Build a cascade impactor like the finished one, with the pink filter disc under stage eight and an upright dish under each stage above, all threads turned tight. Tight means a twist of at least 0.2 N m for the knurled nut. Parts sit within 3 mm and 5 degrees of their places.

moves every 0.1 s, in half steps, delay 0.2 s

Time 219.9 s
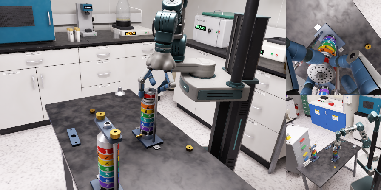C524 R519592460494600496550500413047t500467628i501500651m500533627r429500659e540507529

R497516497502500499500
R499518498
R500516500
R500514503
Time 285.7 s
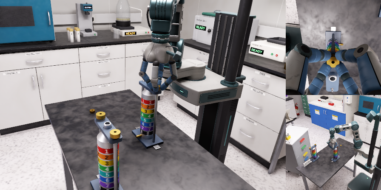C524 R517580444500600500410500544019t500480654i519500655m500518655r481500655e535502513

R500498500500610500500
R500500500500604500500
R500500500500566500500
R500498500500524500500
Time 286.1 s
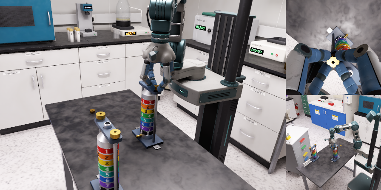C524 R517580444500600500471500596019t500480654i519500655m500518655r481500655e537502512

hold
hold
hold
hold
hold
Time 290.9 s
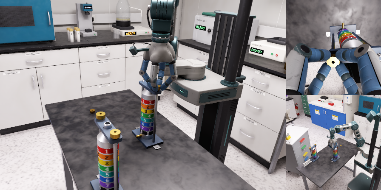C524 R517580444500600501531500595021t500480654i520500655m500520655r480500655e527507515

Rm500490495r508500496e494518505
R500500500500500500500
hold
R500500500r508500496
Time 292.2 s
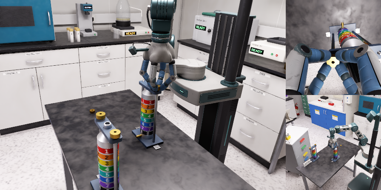C524 R517580444500600500553500585019t500481654i518500655m500518655r481500655e526512516

R499498498500610500500
R497498500500610500500
R497500500500608500500
R498498501500608500500
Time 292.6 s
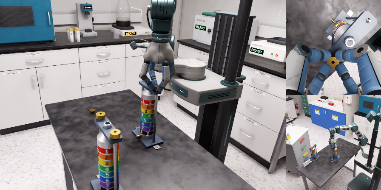C524 R517580444500600500598500520019t500481654i518500655m500518655r481500655e526512516

R497498500500610500500e499504498
R497500500501610502500
R498498501500610500500
R498498501500610500500
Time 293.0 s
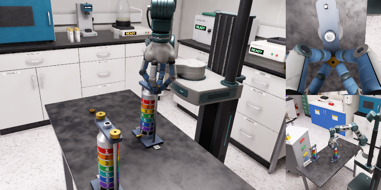C524 R517580444500600500583500444019t500481654i518500655m500518655r481500655e526512516

R498498501500608500500
R498498501500608500500
R498498501500610500500
R498498501502610499500e497504500
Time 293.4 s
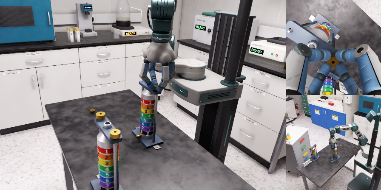C524 R517580444500600500517500401019t500481654i518500655m500518655r481500655e526511516

R498498501502608499500
R498498501500608500500
R500498503500610500500
R500498503500610500500
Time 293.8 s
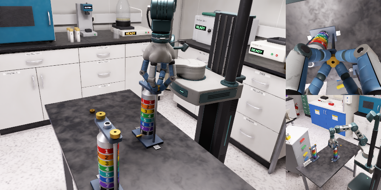C524 R517580444500600500440500420019t500480654i518500655m500518655r481500655e526511516

R500498503500608500500
R500498503500606500500e498506501
R500498503500592500500
R501498502500572500500
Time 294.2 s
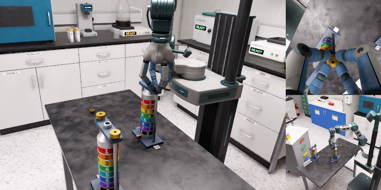C524 R517580444500600500401500488019t500480654i518500655m500518655r481500655e526511516

R500498500500560500500
R501498502500556500500
R501498502499556498500
R500498500499556498500
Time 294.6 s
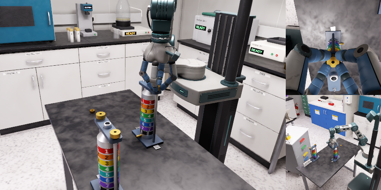C524 R517580444500600500409500541019t500480654i518500655m500518655r481500655e526511516

R500498500500558500500
R500498500500558500500
R500498500500556500500
R500498500500554500500
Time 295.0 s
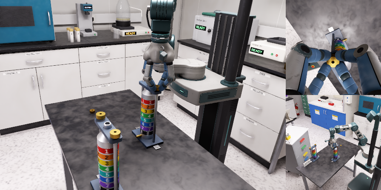C524 R517580444500600500434500575019t500480654i518500655m500518655r481500655e526511516

R500498500500538500500
hold
hold
R500498500500496500500t500514493i474500484m500474484r526500484
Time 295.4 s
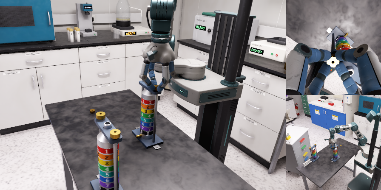C524 R517580444500600500461500592019t500480654i518500655m500518655r481500655e526510516

R500498500500492500500t500506497i488500494m500488494r512500494
R500498500500478500500t500499500i501500500m500501500r499500500
R500498500500462500500
R500498500500432500500
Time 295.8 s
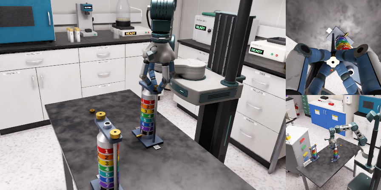C524 R517580444500600500457500590020t500480654i519500655m500519655r480500655e526510516

R500500500500406500500
R500500500500394500500i498500499m500498499r502500499e500508503
R500500500500392500500t500502499
R500500500499392498500
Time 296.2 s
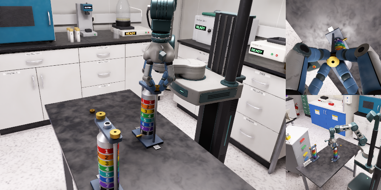C524 R517580444500600500416500554023t500478654i521500655m500521656r478500656e526511515

R500500500500392500500i497500499m500497499r503500499
R498500501500390500500t500502499
R501500502500390500500
R500500500500392500500m500497499r503500499
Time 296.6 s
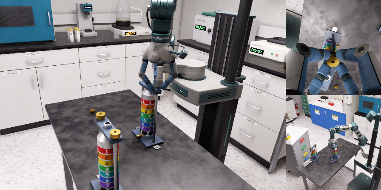C524 R517580444500600500403500477023t500479654i521500655m500520655r479500655e526511516

R500500500500392500500t500503499i496500498m500496498
R498500501500392500500e497506497
R498500501500392500500
R500500503500392500500i496500498r503500498
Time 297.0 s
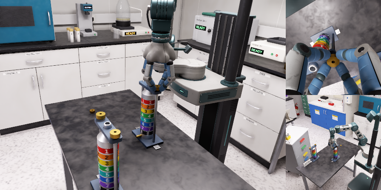C524 R517580444500600500449500414022t500479654i520500655m500520655r479500655e526511516

R498500501501398502500i495500498
R498500501501436502500t500503499m500495498r504500498
hold
R498500501500498500500i495500498
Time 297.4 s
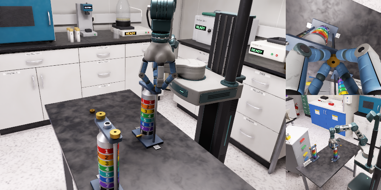C524 R517580444500600500522500402022t500479654i520500655m500520655r479500655e526511516

R498500501500500500500m500494498
Ri494500498
hold
Rt500498502i497500499m500496499r502500500
R498500501500504500500t500507497i485500492m500484492r515500493
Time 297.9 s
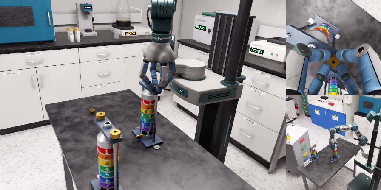C524 R517580444500600500526500403022t500479654i520500655m500520656r479500655e526511516

R498500501500510500500t500516492i473500483m500472483r527500484
R498500501500518500500t500519489i469500479m500468479r531500480
R498500501500526500500
R498498501500538500500t500517490i470500480r529500481
R498498501500548500500
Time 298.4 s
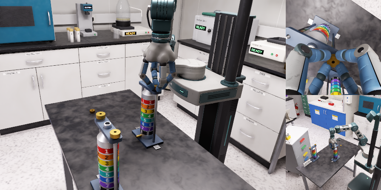C524 R517580444500600500517500402019t500481654i519500655m500518655r481500655e526511516

R498498501500554500500
R498498501500556500500
R498498501500556500500e499506498
R498498501500554500500
